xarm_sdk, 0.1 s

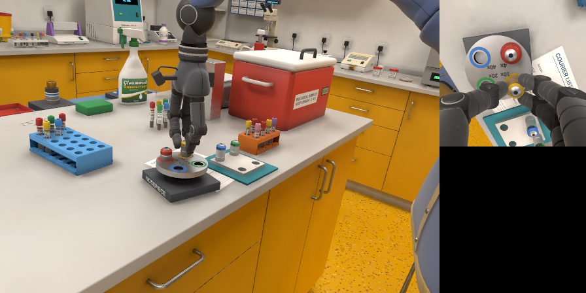R 646 -21 92, -1 0 -100, 77 -64 -1, 12, tips 0 -17 176, 15 16 178, -15 18 178. Base. Camera 298 658 380, 34 -87 -36, -91 -40 10
arm.set_servo_cartesian([645.7, -21.4, 91.8, -179.7, 0.3, 50.3])
arm.set_gripper_position(68)
arm.move_thumb(0.0, -17.2, 175.9)
arm.move_index(15.2, 16.5, 177.8)
arm.move_middle(-15.2, 18.4, 178.2)
base.move(0.0, 0.0, 0.0)

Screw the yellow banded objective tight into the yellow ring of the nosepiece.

arm.set_servo_cartesian([646.2, -19.5, 88.7, -179.6, 0.3, 32.3])
arm.set_gripper_position(2)
arm.move_thumb(0.0, -4.4, 171.1)
arm.move_index(15.2, 4.4, 173.8)
arm.move_middle(-15.2, 5.4, 173.4)
